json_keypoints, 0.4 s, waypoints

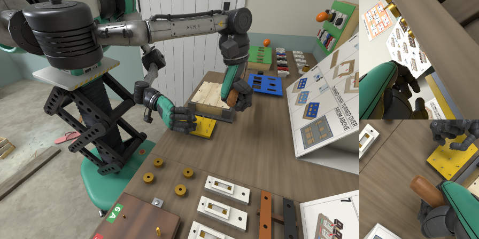R 677 -66 913, 79 2 -62, -62 -6 -78, 0, tips 19 65 98, 21 42 63, 6 40 64, -10 36 61, -19 30 55. L 537 -101 854, 93 34 -13, -35 94 1, 2, tips 18 -34 106, 18 -60 108, 6 -44 74, -10 -40 66, -21 -39 60. Base. Camera 645 -493 1185, -31 72 -62, 92 38 -2
{"right": {"points": [582.9, -68.9, 987.5, 683.3, -65.5, 921.1, 671.0, -66.8, 905.4], "thumb": [19.5, 64.7, 97.7], "index": [20.6, 42.0, 63.3], "middle": [6.2, 40.4, 64.0], "ring": [-9.9, 36.1, 61.0], "little": [-19.3, 29.7, 54.9]}, "left": {"points": [425.5, -141.8, 869.6, 533.2, -90.1, 854.3, 541.0, -111.1, 854.2], "thumb": [17.5, -34.3, 105.9], "index": [18.3, -60.0, 107.7], "middle": [6.0, -43.5, 74.2], "ring": [-9.6, -40.4, 66.4], "little": [-21.3, -39.3, 59.9]}, "base": [0.0, 0.0, 0.000]}

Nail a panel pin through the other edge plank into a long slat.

{"right": {"points": [581.0, -77.9, 990.7, 679.6, -73.6, 921.7, 666.8, -74.9, 906.3], "thumb": [25.2, 80.7, 72.6], "index": [20.6, 40.9, 62.4], "middle": [3.1, 40.0, 63.3], "ring": [-10.4, 38.3, 56.5], "little": [-18.4, 31.7, 49.3]}, "left": {"points": [425.5, -140.4, 843.1, 533.3, -88.8, 827.2, 541.2, -110.6, 827.1], "thumb": [17.1, -34.0, 106.4], "index": [18.2, -60.5, 107.8], "middle": [6.0, -43.6, 74.4], "ring": [-9.6, -40.1, 66.7], "little": [-21.1, -39.4, 59.9]}, "base": [-0.7, 0.1, 0.000]}
